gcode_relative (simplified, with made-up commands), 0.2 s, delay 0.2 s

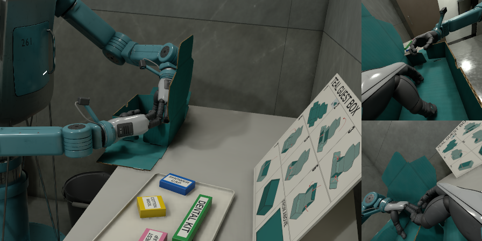R 488 -59 77, 4 100 -7, 99 -3 13, 24, tips 22 29 123, 21 66 124, 5 70 124. L 499 46 18, -23 -13 -96, -41 91 -2, 67, tips 16 -4 124, 21 -87 126, 5 -84 123. Camera 746 -1101 456, -14 93 -34, 98 17 7

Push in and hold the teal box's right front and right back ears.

T1 G91 G1 X0.6 Y0.3 Z-3.0 A0.1 B-0.8 C0.0 S0.0
T1 M100 (thumb) -1.5 -9.7 5.6
T1 M100 (index) 0.7 8.6 3.8
T1 M100 (middle) -0.1 4.7 1.3
T2 G91 G1 X0.0 Y0.0 Z0.0 A0.0 B0.0 C0.0 S66.5
